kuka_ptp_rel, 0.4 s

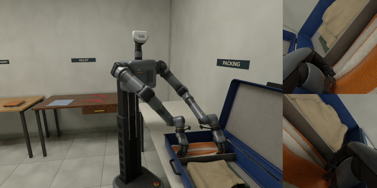R joints 68 10 -118 73 46 -77 132, 514 -23 52, -7 -20 -98, 86 -51 4, 0, tips 16 43 122, 24 57 125, 6 58 126, -13 49 121. L joints 34 29 -51 56 43 -26 -10, 670 213 50, 15 16 -97, -78 62 -2, 0, tips 19 -46 121, 25 -60 125, 6 -58 126, -13 -51 121. Torso joints 851. Base. Camera 1067 -859 723, -73 64 -25, 66 75 -2

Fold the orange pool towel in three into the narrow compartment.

R: PTP_REL {A1 -0.46, A2 0.42, A3 -1.01, A4 0.73, A5 -2.70, A6 0.12, A7 2.71}
L: PTP_REL {A1 1.26, A2 0.11, A3 -1.07, A4 -2.39, A5 8.77, A6 2.66, A7 -6.05}
